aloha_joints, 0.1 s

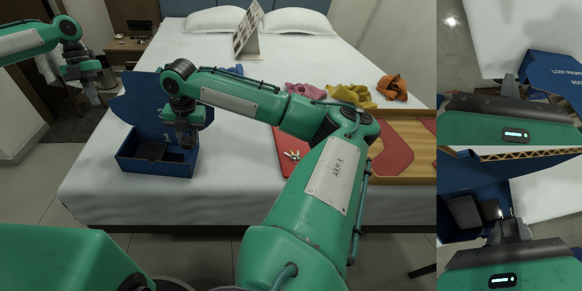R joints 84 35 -82 109 86 -96 75, 540 -122 821, 0 -1 -100, -4 -100 1, 35. L joints 93 34 -89 72 113 -102 40, 649 204 874, -34 -19 -92, 2 -98 19, 0. Torso joints 466. Base. Camera 99 -236 1262, 70 3 -72, 6 -100 2
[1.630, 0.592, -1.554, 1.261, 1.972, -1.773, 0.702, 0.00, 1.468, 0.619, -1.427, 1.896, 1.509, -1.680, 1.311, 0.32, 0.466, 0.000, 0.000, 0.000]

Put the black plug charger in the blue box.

[1.634, 0.592, -1.552, 1.262, 1.975, -1.776, 0.704, 0.00, 1.477, 0.524, -1.439, 1.841, 1.504, -1.672, 1.351, 0.23, 0.463, 0.000, 0.000, 0.000]
